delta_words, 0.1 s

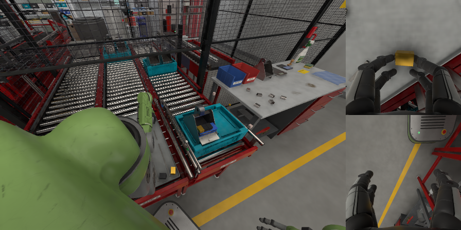R 434 684 -44, 0 100 0, -73 0 68, 126, tips 18 -74 147, 18 74 147, -18 74 147, -18 -74 147. L -176 702 583, 1 100 0, 39 0 92, 35, tips 18 25 147, 18 -27 147, -18 -23 147, -18 23 147. Base. Head 43 46. Camera 727, 0 72 70, 100 0 0

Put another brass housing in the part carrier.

L up 2 close 12t500494498i500510498m500507498r500493498 B500500500
